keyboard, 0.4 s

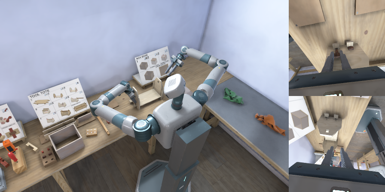R 246 1159 1442, -55 77 -34, 53 1 -85, 30. L -60 1384 1295, 30 94 18, -53 1 85, 25. Base. Camera 2342, 2 71 70, 100 -3 0

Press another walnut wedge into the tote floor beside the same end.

L> d2 f5 x25
